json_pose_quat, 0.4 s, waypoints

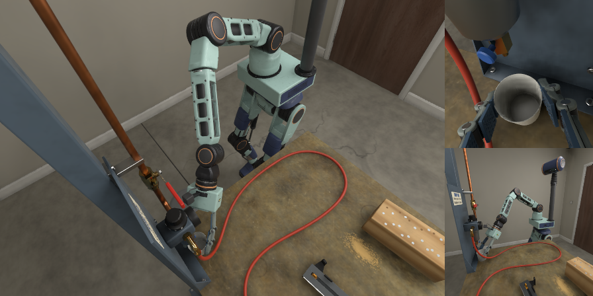R 677 412 51, 58 42 -70, 58 -81 0, 57. Camera 705 689 851, -30 -52 -80, -80 60 -9
{"arm": {"position": [0.677, 0.412, 0.051], "rotation": [0.119, -0.879, -0.283, -0.366], "gripper": 0.057}}

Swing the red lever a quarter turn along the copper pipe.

{"arm": {"position": [0.676, 0.412, 0.050], "gripper": 0.070}}
